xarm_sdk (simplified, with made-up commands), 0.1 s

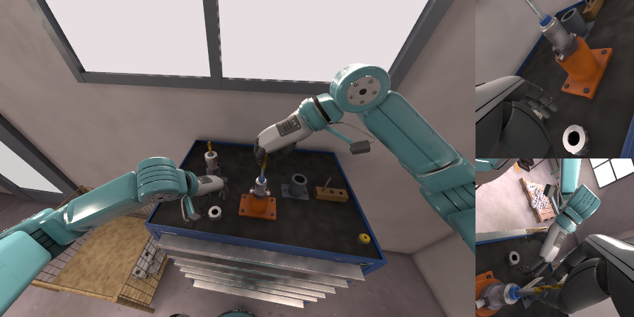R 426 -52 213, 32 15 -94, -28 96 6, 0, tips 16 37 124, 17 57 126, 6 45 62. L 392 85 61, 0 0 -100, -82 58 1, 68, tips 15 -5 124, 21 -88 126, 4 -88 125. Base. Camera 130 3 479, 75 3 -66, 4 -100 0
right.set_servo_cartesian([425.9, -52.5, 213.2, 176.5, 20.1, -164.7])
right.set_gripper_position(0)
right.move_thumb(15.6, 36.9, 124.4)
right.move_index(16.6, 56.8, 125.7)
right.move_middle(6.4, 45.0, 62.3)
left.set_servo_cartesian([392.0, 84.9, 60.9, 179.7, 0.0, -125.2])
left.set_gripper_position(601)
left.move_thumb(15.3, -5.4, 124.3)
left.move_index(21.4, -88.4, 125.7)
left.move_middle(4.3, -88.2, 125.2)
base.move(0.0, 0.0, 0.0)

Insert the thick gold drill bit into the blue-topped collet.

right.set_servo_cartesian([426.0, -52.5, 208.2, 176.5, 20.1, -164.7])
right.set_gripper_position(5)
right.move_thumb(18.3, 46.9, 121.3)
right.move_index(17.9, 47.0, 122.5)
right.move_middle(6.4, 45.0, 62.2)
left.set_gripper_position(600)
left.move_thumb(14.6, -5.6, 124.3)
left.move_index(21.5, -88.8, 125.8)
left.move_middle(4.2, -88.0, 125.2)
base.move(-0.1, -0.2, 0.0)
